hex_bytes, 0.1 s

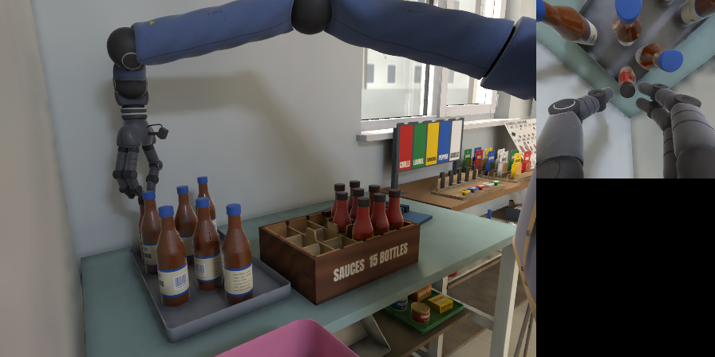R -335 184 814, -1 100 1, -28 0 -96, 37, tips 0 -30 177, 15 29 178, -15 29 178. Base. Camera 387, -1 21 98, 100 4 0

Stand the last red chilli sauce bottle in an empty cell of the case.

80380A884800800800CAD80083E7FC8007C57F68007C2801800800800
